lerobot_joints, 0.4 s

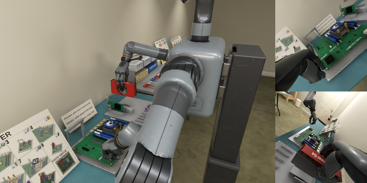R joints 23 61 -15 104 97 -83 -56, 521 -277 219, 0 0 -100, 9 100 0, 35, tips 16 21 123, 26 71 125, 6 72 125, -14 42 56. L joints -7 78 -61 138 -18 -52 86, 323 197 69, 0 0 -100, -99 14 0, 4, tips 16 -36 123, 24 -57 125, 6 -58 125, -13 -41 67. Torso joints 777. Base. Camera -33 741 702, 37 -83 -43, -91 -41 0
{"right_j1.pos": 22.6, "right_j2.pos": 61.0, "right_j3.pos": -14.9, "right_j4.pos": 103.8, "right_j5.pos": 97.5, "right_j6.pos": -83.4, "right_j7.pos": -56.3, "right_grip.pos": 36, "right_thumb_x.pos": 16.4, "right_thumb_y.pos": 20.6, "right_thumb_z.pos": 123.4, "right_index_x.pos": 25.7, "right_index_y.pos": 71.3, "right_index_z.pos": 124.7, "right_middle_x.pos": 5.6, "right_middle_y.pos": 72.1, "right_middle_z.pos": 124.6, "right_ring_x.pos": -13.5, "right_ring_y.pos": 42.4, "right_ring_z.pos": 56.2, "left_j1.pos": -6.9, "left_j2.pos": 78.1, "left_j3.pos": -61.1, "left_j4.pos": 137.8, "left_j5.pos": -17.9, "left_j6.pos": -51.6, "left_j7.pos": 85.9, "left_grip.pos": 5, "left_thumb_x.pos": 16.4, "left_thumb_y.pos": -36.4, "left_thumb_z.pos": 123.3, "left_index_x.pos": 24.4, "left_index_y.pos": -57.0, "left_index_z.pos": 124.6, "left_middle_x.pos": 5.6, "left_middle_y.pos": -57.7, "left_middle_z.pos": 124.8, "left_ring_x.pos": -13.1, "left_ring_y.pos": -40.5, "left_ring_z.pos": 66.7, "t1.pos": 777.4, "forward.pos": 0.0, "left.pos": 0.0, "turn_left.pos": 0.0}

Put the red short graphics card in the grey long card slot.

{"right_j1.pos": 25.8, "right_j2.pos": 60.9, "right_j3.pos": -14.9, "right_j4.pos": 108.5, "right_j5.pos": 97.9, "right_j6.pos": -84.4, "right_j7.pos": -49.0, "right_grip.pos": 20, "right_thumb_x.pos": 20.9, "right_thumb_y.pos": 58.5, "right_thumb_z.pos": 109.5, "right_index_x.pos": 23.8, "right_index_y.pos": 50.7, "right_index_z.pos": 118.6, "right_middle_x.pos": 5.6, "right_middle_y.pos": 54.1, "right_middle_z.pos": 118.1, "right_ring_x.pos": -13.3, "right_ring_y.pos": 42.1, "right_ring_z.pos": 56.9, "left_j1.pos": -7.0, "left_j2.pos": 78.2, "left_j3.pos": -61.1, "left_j4.pos": 137.8, "left_j5.pos": -18.0, "left_j6.pos": -51.5, "left_j7.pos": 86.0, "left_grip.pos": 5, "left_thumb_x.pos": 16.5, "left_thumb_y.pos": -36.3, "left_thumb_z.pos": 123.3, "left_index_x.pos": 24.3, "left_index_y.pos": -57.2, "left_index_z.pos": 124.6, "left_middle_x.pos": 5.6, "left_middle_y.pos": -58.3, "left_middle_z.pos": 125.5, "left_ring_x.pos": -13.2, "left_ring_y.pos": -40.7, "left_ring_z.pos": 66.8, "t1.pos": 777.5, "forward.pos": 0.1, "left.pos": 0.0, "turn_left.pos": 0.0}
